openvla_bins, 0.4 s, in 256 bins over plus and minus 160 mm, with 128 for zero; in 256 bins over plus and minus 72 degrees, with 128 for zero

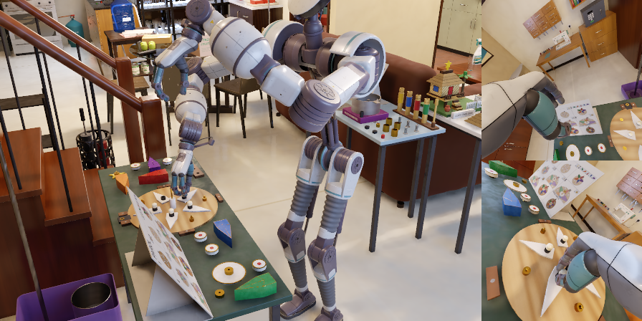R -231 125 1990, 5 90 43, -44 40 -80, 9, tips 22 44 152, 30 72 154, 5 76 154. L -211 -214 1495, 4 90 44, 77 -31 56, 50, tips 22 -23 153, 30 -93 155, 6 -93 154. Camera 1819, -3 -90 -43

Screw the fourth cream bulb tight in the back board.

127 129 126 130 187 156 0 128 128 128 128 128 128 128 127 128 128 128 128 128 128 128 109 128 128 128 128 128 128 128 128 128
